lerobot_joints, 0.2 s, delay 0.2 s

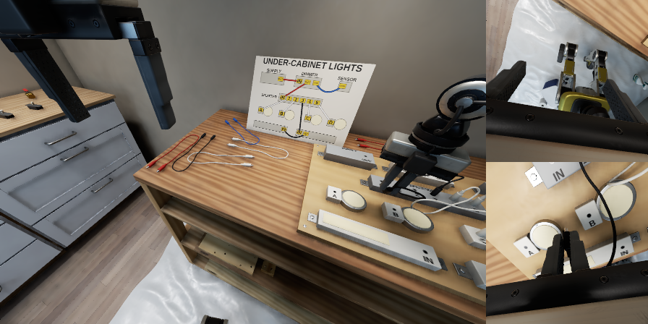R joints 111 62 -109 105 -80 87 72, 426 -298 100, -1 1 -100, -51 -86 0, 11. L joints -13 136 53 116 -36 94 -125, 285 188 314, 0 0 -100, 0 -100 0, 110. Torso joints 397. Base. Head 8 41. Camera 123 13 398, 75 11 -66, 15 -99 0
{"right_j1.pos": 110.5, "right_j2.pos": 61.9, "right_j3.pos": -108.7, "right_j4.pos": 105.0, "right_j5.pos": -80.0, "right_j6.pos": 87.2, "right_j7.pos": 72.1, "right_grip.pos": 10, "left_j1.pos": -13.0, "left_j2.pos": 136.2, "left_j3.pos": 53.3, "left_j4.pos": 115.6, "left_j5.pos": -35.8, "left_j6.pos": 93.6, "left_j7.pos": -124.6, "left_grip.pos": 100, "t1.pos": 397.0, "forward.pos": 0.0, "left.pos": 0.0, "turn_left.pos": 0.0, "pan.pos": 8.5, "tilt.pos": 41.1}

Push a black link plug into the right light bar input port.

{"right_j1.pos": 114.5, "right_j2.pos": 76.3, "right_j3.pos": -110.3, "right_j4.pos": 106.8, "right_j5.pos": -72.0, "right_j6.pos": 91.0, "right_j7.pos": 93.3, "right_grip.pos": 0, "left_j1.pos": -13.0, "left_j2.pos": 136.1, "left_j3.pos": 53.3, "left_j4.pos": 115.7, "left_j5.pos": -35.8, "left_j6.pos": 93.5, "left_j7.pos": -124.5, "left_grip.pos": 100, "t1.pos": 397.7, "forward.pos": -0.1, "left.pos": 0.0, "turn_left.pos": 0.0, "pan.pos": 8.5, "tilt.pos": 41.1}
